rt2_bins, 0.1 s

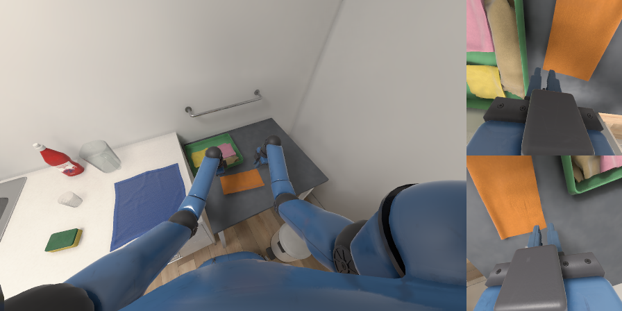R 610 -248 848, 11 23 -97, 99 8 13, 16. L 590 -28 849, 14 -11 -98, -99 -8 -13, 16. Base. Head -10 52. Camera 104 -13 1630, 60 -11 -79, -17 -98 0

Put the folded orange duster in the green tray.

0 128 128 131 128 127 128 212 128 128 131 128 127 128 212 128 128 128 128 128
